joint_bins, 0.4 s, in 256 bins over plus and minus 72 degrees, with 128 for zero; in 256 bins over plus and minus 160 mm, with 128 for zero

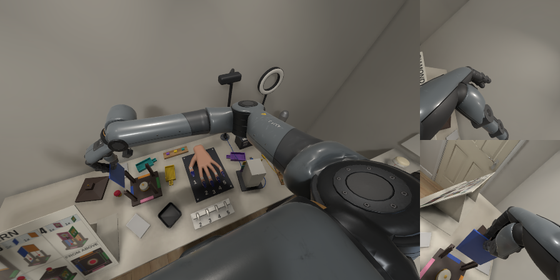R joints 68 23 -69 95 73 -49 -8, 497 198 1056, 7 9 -99, 3 100 10, 0, tips 17 39 123, 24 53 124, 6 53 124, -14 43 56. L joints -41 23 59 136 -88 43 -107, 370 432 1306, 84 -54 5, -53 -81 25, 96, tips 17 13 122, 29 -106 123, 6 -107 125, -18 -107 121. Torso joints 776. Base. Head -23 51. Camera 120 -31 1526, 58 -25 -78, -40 -92 0

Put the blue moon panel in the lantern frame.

126 127 128 126 132 130 120 0 128 128 128 128 128 128 128 128 128 128 128 128 128 128 128 128 128 128 128 255 128 128 128 128 128 128 128 128 128 128 128 128 128 128 128 128 128 128
